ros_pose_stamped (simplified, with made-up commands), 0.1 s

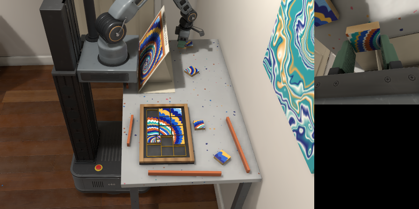R 414 264 891, -16 1 -99, -4 -100 0, 47. Base. Camera 261 -1329 2007, 1 70 -71, 100 0 1
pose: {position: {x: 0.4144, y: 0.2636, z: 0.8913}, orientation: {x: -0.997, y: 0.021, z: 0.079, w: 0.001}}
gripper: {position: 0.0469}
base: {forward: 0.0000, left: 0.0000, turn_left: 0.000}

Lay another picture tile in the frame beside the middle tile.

pose: {position: {x: 0.4264, y: 0.2019, z: 0.8922}, orientation: {x: -0.990, y: 0.116, z: 0.079, w: 0.009}}
gripper: {position: 0.0415}
base: {forward: 0.0001, left: 0.0000, turn_left: 0.000}
